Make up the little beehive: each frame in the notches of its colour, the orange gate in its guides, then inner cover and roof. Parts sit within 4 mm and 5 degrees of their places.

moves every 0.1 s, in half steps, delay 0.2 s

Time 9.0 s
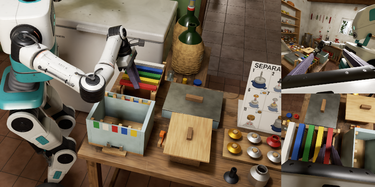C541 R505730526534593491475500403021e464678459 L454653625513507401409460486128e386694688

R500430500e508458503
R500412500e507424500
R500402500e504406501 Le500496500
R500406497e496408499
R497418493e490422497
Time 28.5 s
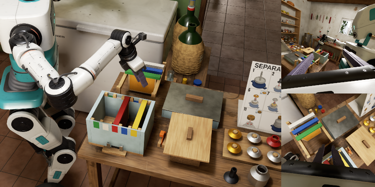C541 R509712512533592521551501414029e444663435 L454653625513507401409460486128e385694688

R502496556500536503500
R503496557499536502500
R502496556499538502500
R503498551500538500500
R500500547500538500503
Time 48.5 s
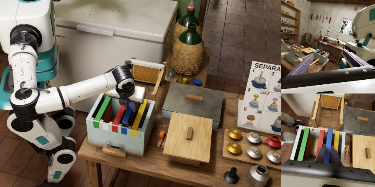C541 R498721479510591541597501474021e421665424 L454653625513507401409460486128e385694688

R500518500500500500510
R500510500500500500505
hold
hold
hold
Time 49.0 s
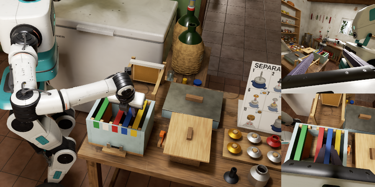C541 R498727479510591541596501474021e421665423 L454653625513507401409460486128e385694688

hold
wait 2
R500488500
R500474500
R501458508
R503448517
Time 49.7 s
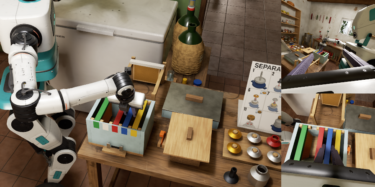C541 R498726479510591541596501474026e421665423 L454653625513507401409460486128e385694688

R505458528500506500500
R509472536500512500500
R511482543499522502500
R512488548499532502500
R515492555500536500500
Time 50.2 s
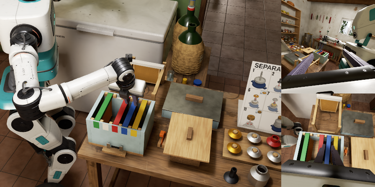C541 R499716484512591540596501471026e424665424 L454653625513507401409460486128e385694688

R516492563500536500503e534492515 Le500500500
R517494569500538503500
R517496572500538503500
R515498572499538502500
R515496572500538500500
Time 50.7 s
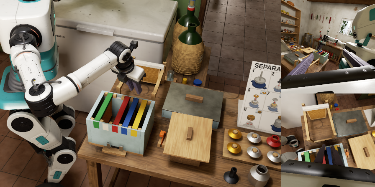C541 R503713501523591533580502440026e433663428 L454653625513507401409460486128e385694688

R516496571500538500500
R516496571499538502500
R517496572499536502500e569486565
R516496571500538500500e562480567
R514496569500538500500
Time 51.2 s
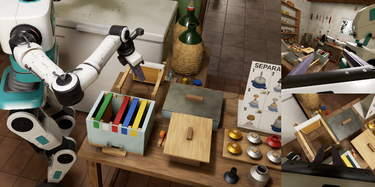C541 R507712519532592523556501417029e451662441 L454653625513507401409460486128e385694688

R514496569502538501503
R515496572502536501500
R513496571499536502500
R512496568499538502500
R514498567500538500500
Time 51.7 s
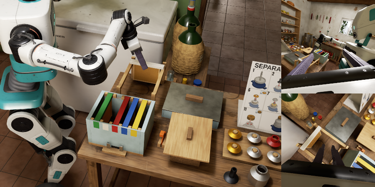C541 R511711541537593509520502402029e467658463 L454653625513507401409460486128e386694688

R511500560500536500500
R509504553500534500500
R507508545500530500500
R506512536500522500500
R507528532500512500500
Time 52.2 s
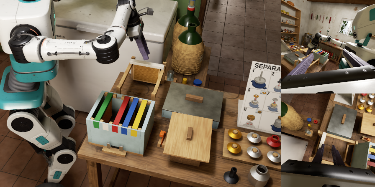C541 R514711557536593496488500401032e475656489 L454653625513507401409460486128e386694688

R505542528
R503540517
R502528504
R500516500
hold
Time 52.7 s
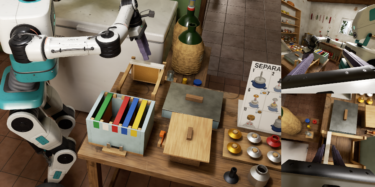C541 R516719566535593490474500403032e476659500 L454653625513507401409460486128e385694688

hold
hold
R500506500
R500516500
R500530500500498500500
R500538500
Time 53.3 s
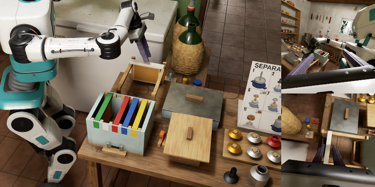C541 R516721566535593491474500403032e476660499 L454653625513507401409460486128e385694688

R500532500
R500520500
R500510500
hold
hold
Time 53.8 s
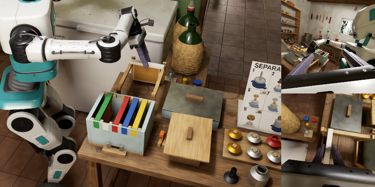C541 R516729566535593491475500403032e476664499 L454653625513507401409460486128e385694688

R500500500500500500468
hold
hold
hold
hold
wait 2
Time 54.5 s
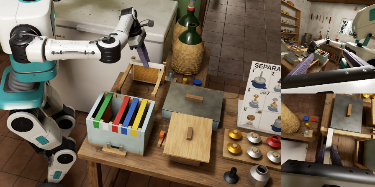C541 R516730566535593491475500403021e476665499 L454653625513507401409460486128e385694688

hold
R500488500
R500472500
R500448500
R500428500
R500410500
R500400500
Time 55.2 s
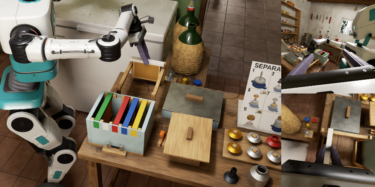C541 R516723566535593491475500403021e476662499 L454653625513507401409460486128e385694688

R497406498
R496420492
R492442480500496500500
R487462466500492500500
R485478459500482500500
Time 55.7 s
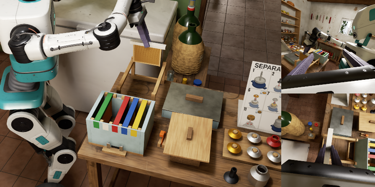C541 R515699566535593491475500403021e474649500 L454653625513507401409460486128e385694688

R484486461500472500500
R481490454499466502500
R477494446499464502500
R475494440500464500500
R472494436500464500500
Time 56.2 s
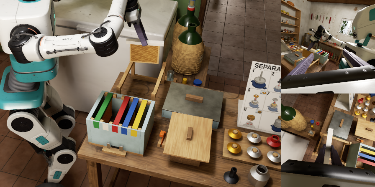C541 R511692555536593499496500400021e473648484 L454653625513507401409460486128e385694688

R471496435499464502500
R471496435499464502500e461510417
R471496435499464502500e456510421
R471496435499464502500e450514422
R471496435499464502500
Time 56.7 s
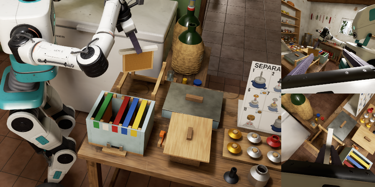C541 R503691537535593512531500405021e465652460 L454653625513507401409460486128e385694688

R472496433499464502500
R470496432500464500500
R469496433500464500500
R469496433497464500500
R469494433497464500500
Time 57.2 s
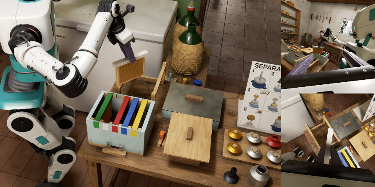C541 R495690518528593523562500421021e449656439 L454653625513507401409460486128e385694688

R469494433500464500500
R469496433500464500500
R469496433499464502500
R470498436499464502500
R475500445500466500500
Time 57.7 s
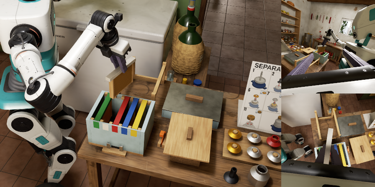C541 R487688500520593531585500447021e431660427 L454653625513507401409460486128e385694688

R480504456498470499500
R485516467497480500500
R489526475499492502500
R493530485
R498526496
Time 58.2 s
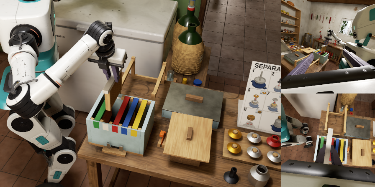C541 R480690486510593535596500473021e420662423 L454653625513507401409460486128e385694688

R500514500
hold
hold
R502510501500498500500
R502524501
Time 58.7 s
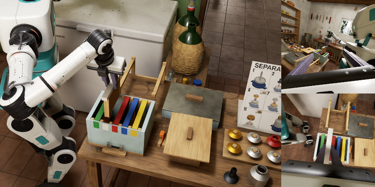C541 R479695484509593535597500474021e416662422 L454653625513507401409460486128e385694688

R500548500
R500568500
R500582500
R500586500
R500572500
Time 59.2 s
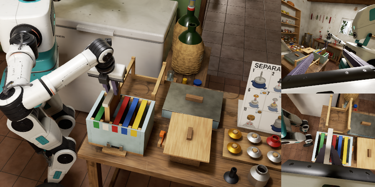C541 R480705484509593535597500475021e413663421 L454653625513507401409460486128e385694688

R500554500
R500538500
R498528499
R500520500
R500518500498500499510
